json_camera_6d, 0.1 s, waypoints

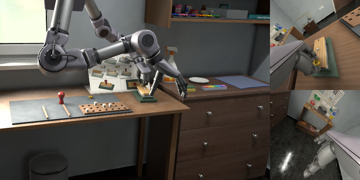R 121 11 1162, -6 96 29, 99 1 16, 96, tips 15 -12 123, 26 105 124, 5 106 125, -16 106 122, -40 102 103. L 46 -40 2000, -5 96 29, -64 -26 73, 20, tips 15 -29 124, 22 -65 126, 5 -63 125, -12 -43 56, -28 -40 50. Base. Camera 1413, 6 -96 -29
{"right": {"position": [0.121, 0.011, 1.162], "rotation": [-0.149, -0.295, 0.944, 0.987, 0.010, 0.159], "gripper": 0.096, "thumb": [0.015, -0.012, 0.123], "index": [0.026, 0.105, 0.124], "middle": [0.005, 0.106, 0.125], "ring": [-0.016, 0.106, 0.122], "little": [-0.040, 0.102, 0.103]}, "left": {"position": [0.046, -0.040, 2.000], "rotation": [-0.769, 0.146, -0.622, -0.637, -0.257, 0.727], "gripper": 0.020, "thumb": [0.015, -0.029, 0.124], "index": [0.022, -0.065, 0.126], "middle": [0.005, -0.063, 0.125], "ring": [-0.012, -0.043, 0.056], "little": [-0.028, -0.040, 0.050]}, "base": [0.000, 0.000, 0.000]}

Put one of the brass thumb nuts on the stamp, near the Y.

{"right": {"position": [0.121, 0.012, 1.162], "rotation": [-0.149, -0.295, 0.944, 0.987, 0.011, 0.159], "gripper": 0.096, "thumb": [0.015, -0.012, 0.123], "index": [0.026, 0.105, 0.124], "middle": [0.005, 0.106, 0.125], "ring": [-0.016, 0.106, 0.122], "little": [-0.040, 0.102, 0.103]}, "left": {"position": [0.044, -0.040, 2.000], "rotation": [-0.198, 0.275, -0.941, -0.978, -0.117, 0.172], "gripper": 0.026, "thumb": [0.015, -0.025, 0.125], "index": [0.022, -0.069, 0.126], "middle": [0.005, -0.067, 0.125], "ring": [-0.012, -0.043, 0.056], "little": [-0.027, -0.040, 0.051]}, "base": [0.000, 0.000, 0.000]}
